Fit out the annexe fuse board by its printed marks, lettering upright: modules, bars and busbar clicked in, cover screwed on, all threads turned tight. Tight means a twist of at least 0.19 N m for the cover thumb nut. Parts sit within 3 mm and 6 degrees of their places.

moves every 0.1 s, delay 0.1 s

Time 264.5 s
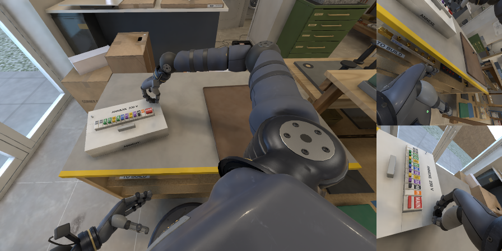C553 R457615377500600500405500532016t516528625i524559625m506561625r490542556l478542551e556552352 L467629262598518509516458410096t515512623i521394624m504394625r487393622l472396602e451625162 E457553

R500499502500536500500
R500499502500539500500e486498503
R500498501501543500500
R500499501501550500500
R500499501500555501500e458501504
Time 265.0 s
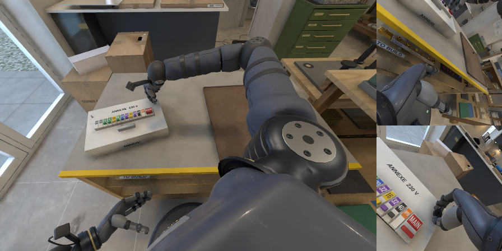C553 R457615377501600500462500592016t515528625i524559625m506561626r490543556l478542551e546550354 L467629262598518509516458411096t515512623i521394624m504394625r487393622l472396602e451625162 E457553

R501498501500556501500
R501498501501556500500
R501498500500557500500t503518495m500491496e449508495
R501499500500557500500e450504492
R501499499500556499500e452489490
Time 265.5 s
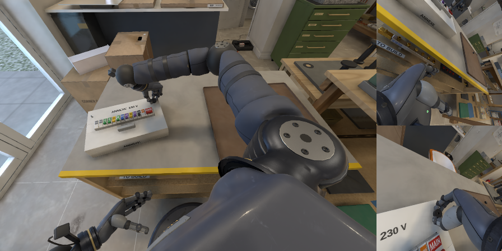C553 R458615378500600500554500584016t515529625i524559625m506561626r490543556l478542551e526553353 L467629262598518509516458411096t515512623i521394624m504394625r487393622l472396602e451625161 E457553

R501499498500556499500e453479487 Le499504500
R501499498500556500500e456480484
R500499498500545500500t501510498i499496499m499495498e468490486
R500498499500522501500t500501500i500499500m500499500
R500499499500504501500t500498500i500501500m500501500
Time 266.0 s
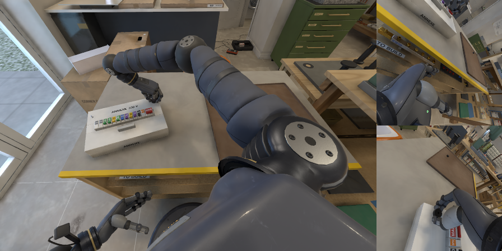C553 R458615377501600500600499506018t516528625i524560626m506563626r490543556l478542551e502546346 L467629262598518509516458411096t515512623i521394624m504394625r487393622l472396602e451625161 E457553

R500499499500498500500t500497499i500502499m500502499
R500499499500487500500t500496499i499503499m500503499
R500500500500466500500t499494500i500509500m500507500r500499502l500499501e517486507
R500500501500450500500t499497500i499509500m500506500r500498504
R500499501499445499500i500506500r500497505l501498505e533479509
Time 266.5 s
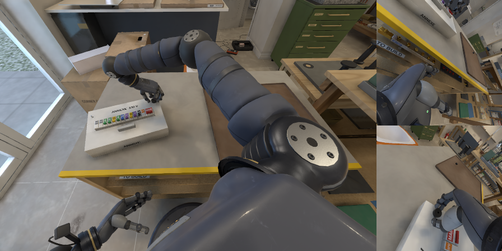C553 R458614378500600501587499549032t515522624i524569626m506570626r490542558l478541552e509541349 L467629262598518509516458411096t515512623i521394624m504394625r487393622l472396602e451625162 E457553

R500500500499444499500i500501500r500499506l500500504
R500500500500444500500l500499503
R500500499500445500500r500500504l500500502e545489507
R500500499499445500500r500500502
R499500499499445500500r500500502l501500502
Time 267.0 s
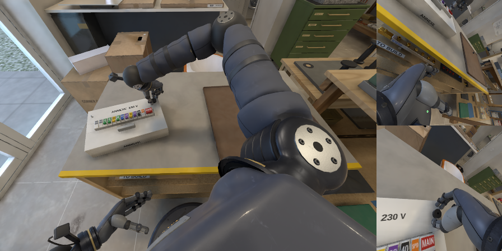C553 R457614378501600500499500600033t515523624i524570626m506571625r490540565l478540557e532535353 L467629262598518509516458410096t515512623i521394624m504394625r487393622l472396602e451625162 E457553

R499500500499445500500r500500501e551512502
R500500500500448500500
R501500501500457500500l500500501
R500500500499463500500e517498497
R499500500499466500500
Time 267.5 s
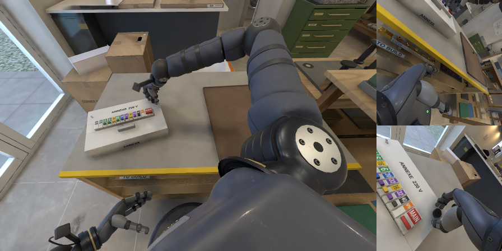C553 R457615377501600501425501567033t515523624i524570626m506571625r490540566l479540559e549538352 L467629262598518509516458411096t515512623i521394624m504394625r487393622l472396602e451625161 E457553

R499500500499469500500
R500500501500471501500
R500500501500471501500e505524502
R500500500500470500500e505534502
R501500500500467500500e497535502 Le499499500
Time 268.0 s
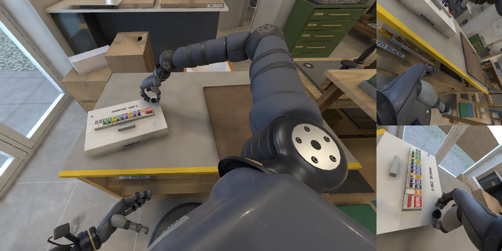C553 R457614377501600500401500515033t515523624i524570626m506571625r490540566l479540559e553542352 L467629262598518509516458411096t515512623i521394624m504394625r487393622l472396602e451625162 E457553

R501500500500464500500e488533502
R500500499500460499500t500504500i500494500m500495500e477530502
R500500499500453499500
R500500500500448500500t500504500i500494500m500495500
R499500500500445500500t500504500i500494500m500495500
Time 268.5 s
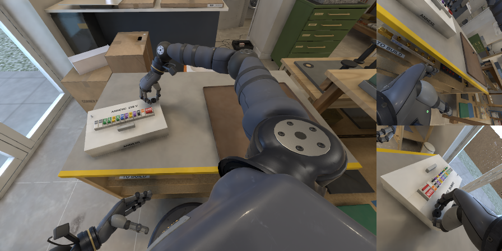C553 R457614377500600500425500434024t515526624i524565626m506566625r490540566l479540559e538559354 L467628262598518509516458411096t515512623i521394624m504394625r487393622l472396602e450625161 E457553

R499499499500451499500t500501500i500494500m500495500e440499495
R499498499500472499500t500498500i500494500m500495500
Ri500499499m500495500
Rm500495500
Rm500495500
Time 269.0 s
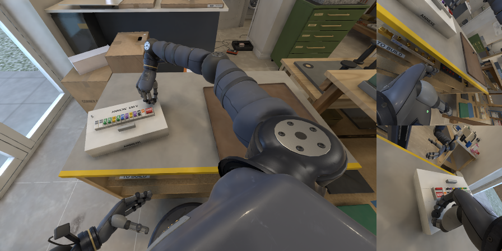C553 R457614377500600500462500408021t515524624i524561626m506559626r490540566l479540559e522559352 L467629262598518509516458411096t515512623i521394624m504394625r487393622l472396602e450625162 E457553

Rt500505499i499495499m500498498
Rt500511498i499492499m499495497r500500498l500500498
R501500501500500500500t501517496i498490498m499493496r500500497
Rt501514497i498491497r500500497l501500497
R501500501500507500500t501512497m500494497r500500497
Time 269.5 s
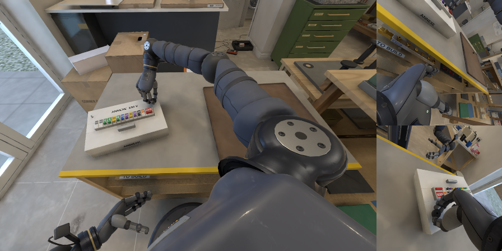C553 R457614377500600500462500408017t515527624i524560626m506558625r490540563l479540557e522559352 L467629262598518509516458411096t515512623i521394624m504394625r487393622l472396602e450625161 E457553

R501501502501528500500t502514497i498490497m500493497r500500497l501501498e535499505
R502502502501547500500t502516495i498489496m500492496r500500497l500501498
R502501502500554501500t502516496r500500497l500500498
R502501501500553501500t503515496l500500498e554492498
R501501501500547501500r500501497l500501498e541485497
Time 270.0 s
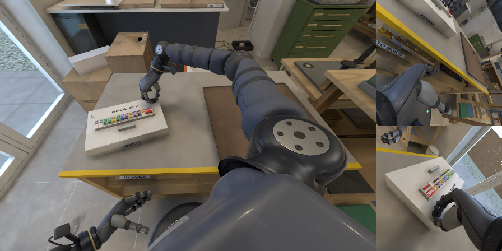C553 R457614377501600500408501461016t513528624i524560626m506559625r490540559l479540553e547558353 L467629262598518509516458411096t515512623i521394624m504394625r487393622l472396602e450625161 E457553

R501501500500541501500
R501501500500538501500
R501501500500536501500t504515496r499501499l500501499
R501500500500535500500e507487499
R501501499500534500500e501487501
